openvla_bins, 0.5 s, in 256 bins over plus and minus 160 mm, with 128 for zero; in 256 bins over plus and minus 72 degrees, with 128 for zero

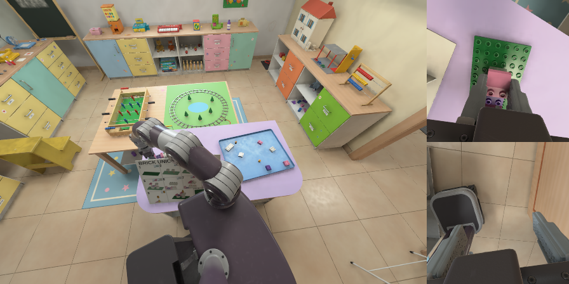R 528 610 362, 0 56 83, 42 75 -51, 94. L -392 98 925, 1 57 82, -41 -75 52, 30. Base. Head 65 56. Camera 1674, 0 -56 -83

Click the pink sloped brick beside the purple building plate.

129 129 128 128 128 128 255 128 135 136 128 128 128 0 128 128 128 128 128
